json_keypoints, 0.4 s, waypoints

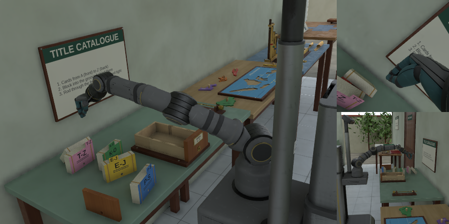R 720 116 199, 25 -1 -97, 96 -7 25, 0, tips 9 41 102, 16 40 104, 2 43 104. Base. Camera -236 844 677, 55 -74 -39, -82 -57 -7
{"arm": {"points": [689.3, 117.9, 314.9, 710.1, 116.9, 196.3, 729.4, 115.5, 201.4], "thumb": [9.3, 41.3, 101.6], "index": [15.8, 39.7, 104.0], "middle": [2.2, 42.7, 104.5]}, "base": [0.0, 0.0, 0.000]}

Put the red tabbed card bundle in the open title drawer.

{"arm": {"points": [683.3, 102.2, 283.6, 696.0, 108.2, 161.2, 748.7, 106.3, 179.2], "thumb": [8.9, 8.0, 102.7], "index": [19.7, 67.2, 107.6], "middle": [0.3, 66.4, 107.1]}, "base": [0.1, 0.2, 0.000]}
